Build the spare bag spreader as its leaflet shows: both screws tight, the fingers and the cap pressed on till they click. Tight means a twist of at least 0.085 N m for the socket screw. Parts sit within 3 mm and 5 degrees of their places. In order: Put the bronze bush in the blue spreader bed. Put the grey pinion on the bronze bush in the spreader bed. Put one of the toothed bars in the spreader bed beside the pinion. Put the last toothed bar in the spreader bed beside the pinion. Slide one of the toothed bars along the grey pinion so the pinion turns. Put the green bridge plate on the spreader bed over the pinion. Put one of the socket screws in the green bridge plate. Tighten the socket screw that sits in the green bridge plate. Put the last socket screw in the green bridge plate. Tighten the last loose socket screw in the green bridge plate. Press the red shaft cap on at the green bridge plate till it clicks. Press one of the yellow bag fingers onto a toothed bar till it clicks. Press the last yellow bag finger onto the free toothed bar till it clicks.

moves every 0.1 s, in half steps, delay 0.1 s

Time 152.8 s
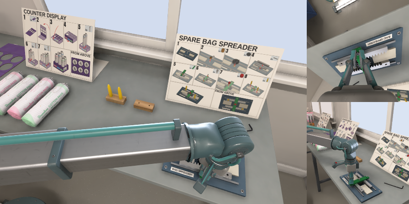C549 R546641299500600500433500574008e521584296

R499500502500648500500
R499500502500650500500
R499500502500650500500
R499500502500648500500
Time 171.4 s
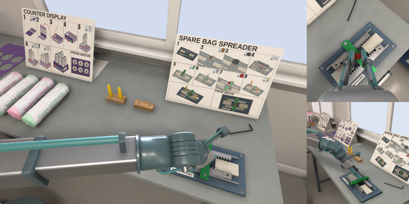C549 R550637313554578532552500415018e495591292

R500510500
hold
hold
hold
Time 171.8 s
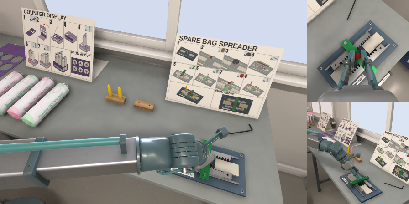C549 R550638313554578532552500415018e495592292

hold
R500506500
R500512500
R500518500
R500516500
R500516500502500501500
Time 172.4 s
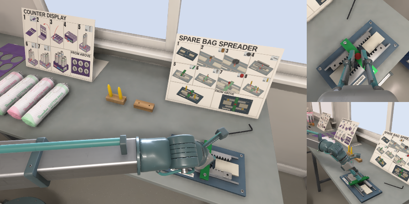C549 R550639313554578532552500415018e495594292

R500518500
hold
hold
hold
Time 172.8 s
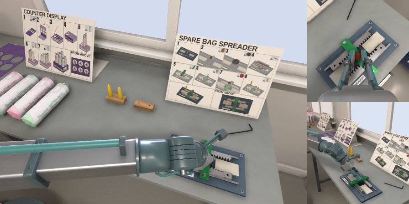C549 R550639313554577533552500415018e494594291

R500510500
R500504500
R500500500
R500498500
hold
R500496500
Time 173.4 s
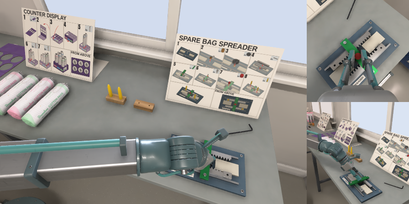C549 R550639313553578533552500415018e495594291

hold
hold
R500496500500500500514
R500496500500500500510
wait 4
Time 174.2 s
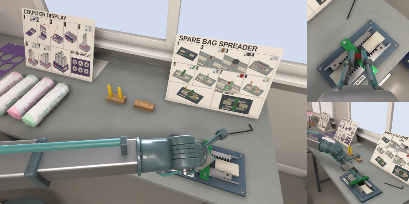C549 R550639313553578533552500415023e495593292

hold
hold
R499490502
R499470502
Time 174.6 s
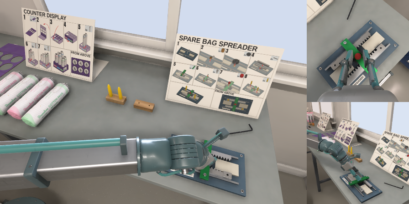C549 R550638313553578533552500415028e495593292

R495440503
R487410510500498500500
R468396525500496500500
R445398543500494500500
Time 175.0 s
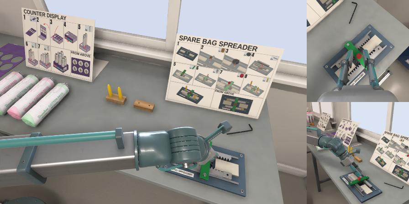C549 R548627315553578533553500415028e493583293

R421418562500490500500
R402444574500488500500
R392468584501486498503
R385486589500486500500
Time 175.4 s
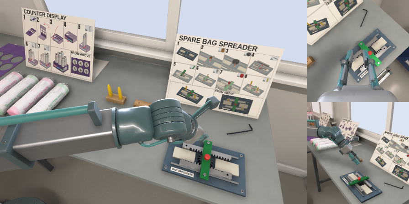C549 R535616325551578536557500418028e481573300

R384494590500486500500
R384498590500486500500
R384500590500486500500
R384500590500486500500
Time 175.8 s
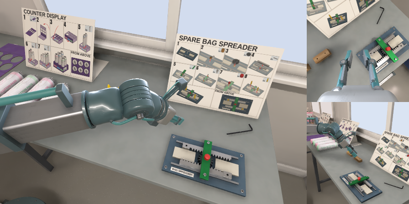C549 R516615340549578540563500423031e465573310

R384500590500486500500
R384500590502486501500
R384500590502484501500
R384500590502484501500
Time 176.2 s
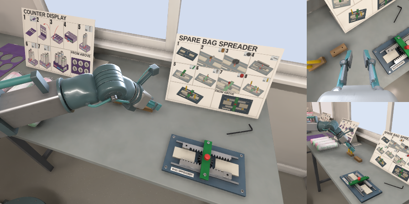C549 R498615354545578543569500428031e449573320

R384500590500484500500
R381500590500486500500
R381500590500486500503
R382500589500486500500
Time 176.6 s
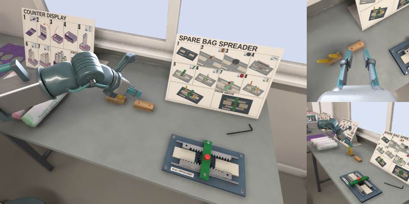C549 R480615368542578546575499433031e434573330

R384504590502486501500
R384508590502486501500
R393520582502486501500
R408534571500488500500
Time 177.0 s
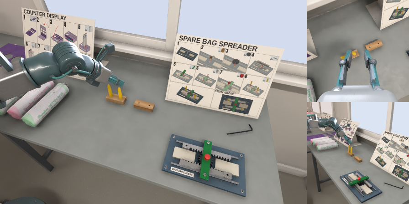C549 R461616382538578550579500439034e419574340

R432540552500490500500
R460538532
R481530513
R495520503
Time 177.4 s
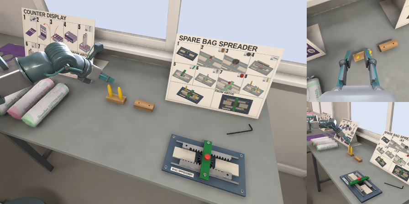C549 R453622389537578551582500442034e413579344

R499512502
hold
hold
hold
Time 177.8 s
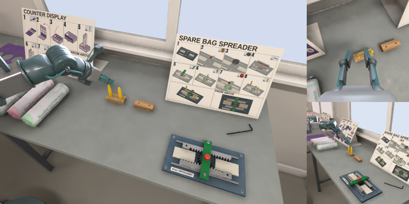C549 R453624389536578551582500442034e413580345

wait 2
R500516500
R500534500
R500558500
R500572500
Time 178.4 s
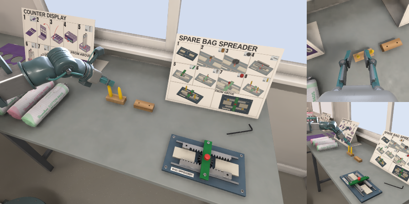C549 R453628389536578551582500442034e413584345

R497578500
R499576502
R499562502500502500500
R500544500
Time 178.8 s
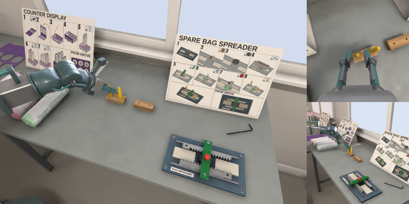C549 R453640390536578551582500442034e413594345

R500528500
R498516499500500500500
hold
hold
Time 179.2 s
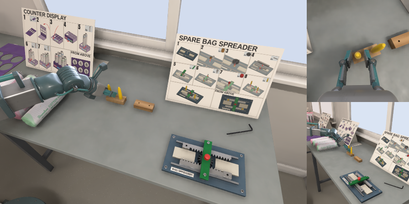C549 R453643389537578551581500442034e412597345

hold
R500500500500500500473
hold
hold
hold
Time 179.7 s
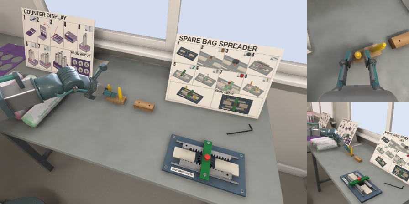C549 R453643389537578551581500442024e412597345

hold
hold
hold
hold
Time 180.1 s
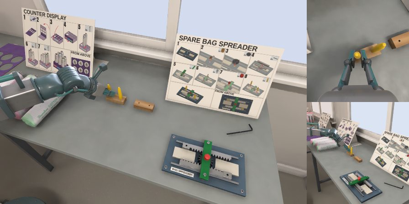C549 R453643389537578551581500442014e412597345

R500482500
R501462498
R505428497
R512404492
R529386478500502500500
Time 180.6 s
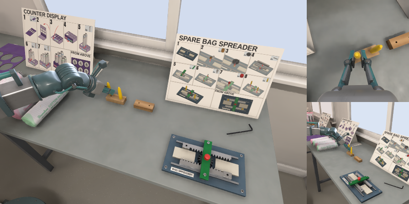C549 R453637389537578551581500442014e413589344

R550384463500504500500
R575404443503506500500
R595430429501506498500
R610458415501508498500
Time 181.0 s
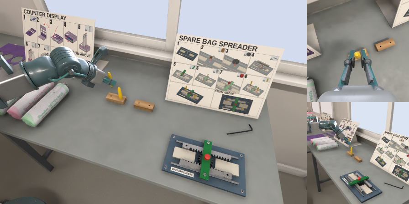C549 R461620383537578551580500440014e421576339

R616480410500508500500
R622490407500510500500
R622498407500508500500
R622500407500508500500
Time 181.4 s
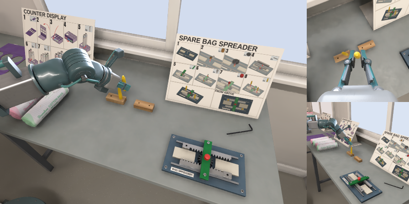C549 R479616369540577549578501437014e436574328

R620500405500508500500
R620500405498510499500
R620500405498510499500
R622500407498510499500
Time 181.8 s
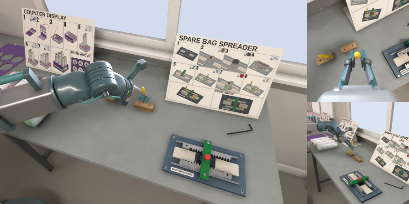C549 R498616354542577548575501434014e453574317

R622500407500510500500
R622506407500508500500
R618516408500508500500
R611540413498508499500
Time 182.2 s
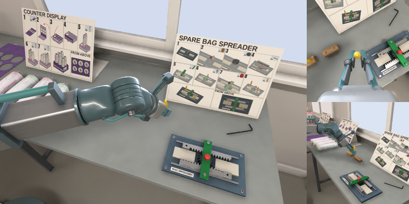C549 R517616339544577546572501430014e470574306

R599566424498508499500
R573590442
R549598461500504500500
R525584480
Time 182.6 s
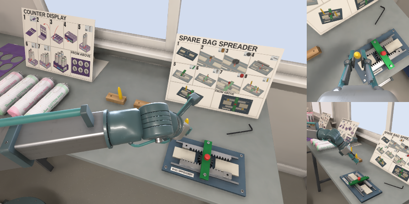C549 R532627328546577544569500428014e482585298

R511560491
R503536497
hold
R500510500
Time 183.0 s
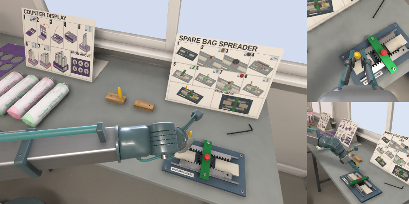C549 R534636326546577544569500427014e483591297

hold
hold
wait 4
R500502500
R501504498
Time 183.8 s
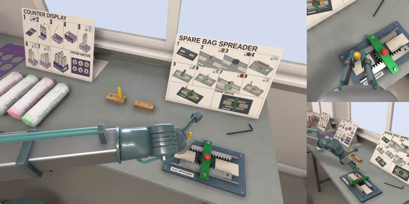C549 R534637326546578543569500427014e483592297

R501508498
R501508498
R500510500
R500510500
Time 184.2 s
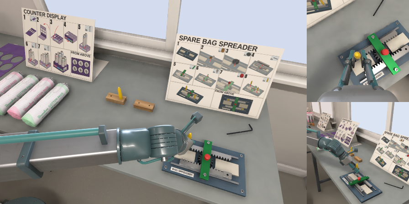C549 R534638326546577543568500427014e483593297

hold
hold
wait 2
R500506500
R500512500
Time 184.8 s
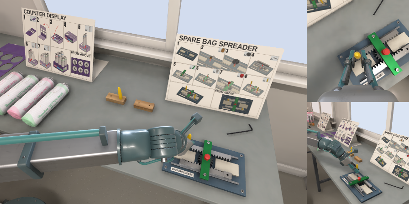C549 R534639326546578543569500427014e483594297

R500516500
R500516500
R500512500
R500510500
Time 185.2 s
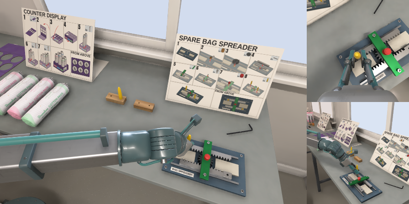C549 R534641326546577544568500427014e483596297

hold
R500510500
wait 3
R500506500
R500504500
R500500500
R500498500
hold
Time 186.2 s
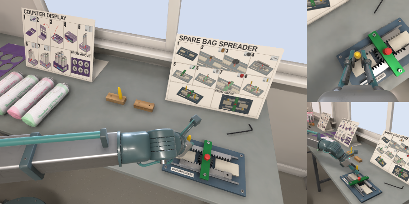C549 R534641326546577544568500427014e483596297

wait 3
R500498500500500500515
R500498500500500500514
hold
hold
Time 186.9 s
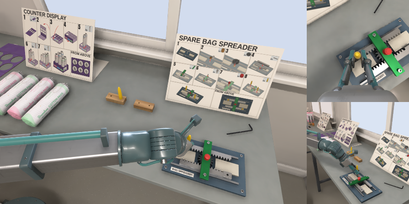C549 R534641326546578543568500427020e484595297

hold
hold
R500496500
R500480500
R500454500
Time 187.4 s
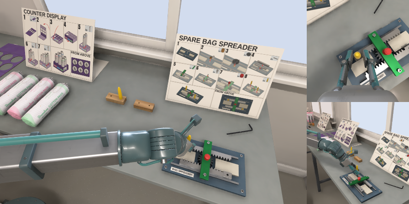C549 R534641326546578543569500427028e484595297

R500420500
R496392502
R480384517
R459392536500498500500
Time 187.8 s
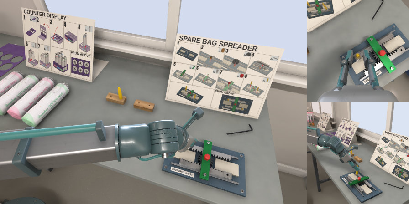C549 R534629326546578543568500427028e483582298

R432422558500496500500
R412450575500494500500
R398474586501494498500
R392488592501494498503
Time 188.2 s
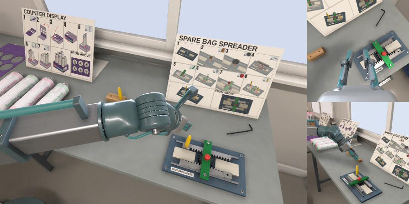C549 R524616335545578544570500429028e472573306

R391496594501494498500
R391498594500492500500
R390500592500492500500
R390500592
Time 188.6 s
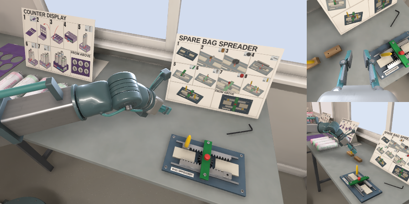C549 R507615350544577546572500431031e456573317

R390500592501494498500
R390500592503494500500
R390500592503492500500
R390502592502492501503
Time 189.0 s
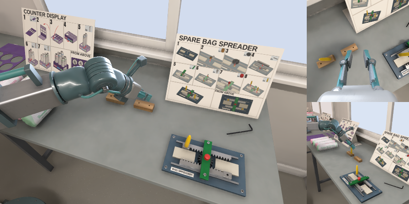C549 R489615365543577548575500433031e440574328

R391506594500492500500
R394514591500492500500
R407528578
R425538563
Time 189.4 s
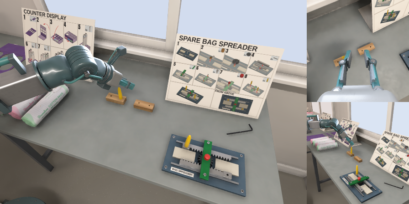C549 R472617379541577549577500436034e426575339

R453540539
R475534520502498501500
R491524508
R497514503
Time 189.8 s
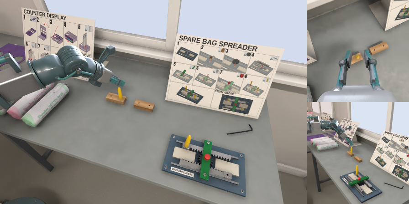C549 R465622386540577550578500437034e421580343

R499508502
hold
hold
hold
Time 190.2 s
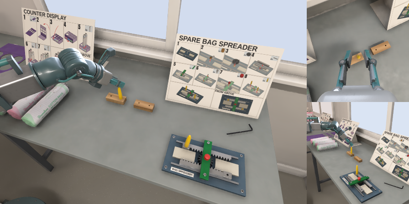C549 R465624386540577550578500438034e421581343

hold
R500516500
R500536500
R500558500
R500572500
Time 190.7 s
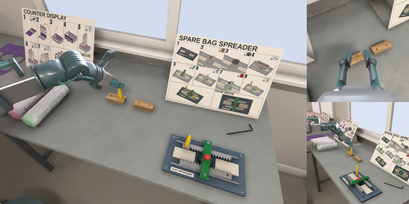C549 R465628386540577550578500438034e422584343

R500578500
R500576500
R498562499
R498544499
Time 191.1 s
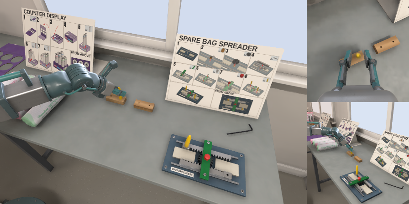C549 R465640386540577550578500438034e422594343

R498526499
R500516500
hold
hold
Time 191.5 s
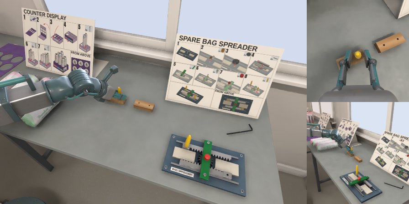C549 R464643386540577550578500438034e421597343

hold
R500500500500500500473
hold
hold
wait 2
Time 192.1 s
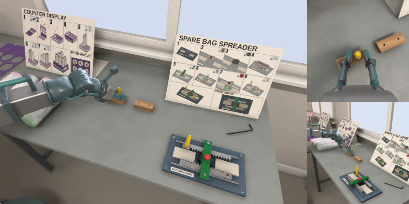C549 R465643386540577550578500438023e422597343

hold
hold
hold
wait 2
R500482500
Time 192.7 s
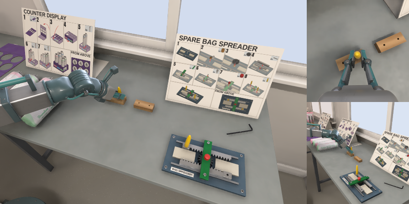C549 R465643386540577550578500438014e422597343

R501462498
R511434493
R527416486501502498500
R556414471501504498500
